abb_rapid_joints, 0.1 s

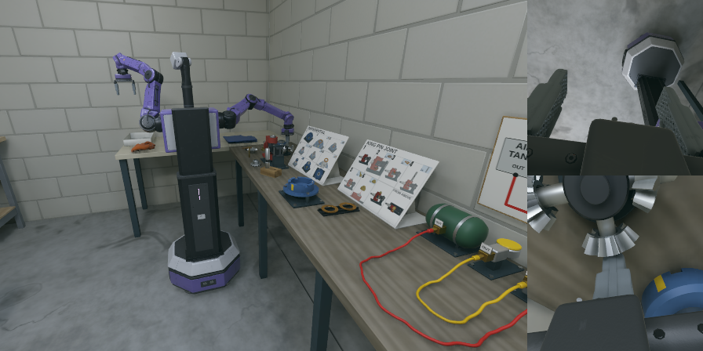R joints 120 37 -68 70 71 -75 145, 269 -753 73, 0 -1 -100, 60 80 -1, 0. L joints 162 -16 -53 75 74 -133 6, 416 395 484, 0 0 -100, 0 -100 0, 94. Torso joints 699. Base. Camera -1683 58 556, 90 -28 -34, -30 -95 -1
T_ROB_R: MoveAbsJ [119.6,36.9,-67.7,70.4,71.2,-75.2,144.9], vmax, fine, tool0;
T_ROB_R: g_MoveTo 0.0;
T_ROB_L: MoveAbsJ [161.6,-16.1,-52.5,74.5,74.1,-132.9,5.8], vmax, fine, tool0;
T_ROB_L: g_MoveTo 94.0;
Set_torso [699.3];
Set_base [0.0,0.0,0.0];

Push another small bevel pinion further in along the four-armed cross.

T_ROB_R: MoveAbsJ [120.6,35.9,-68.5,73.8,71.3,-73.9,142.6], vmax, fine, tool0;
T_ROB_R: g_MoveTo 0.4;
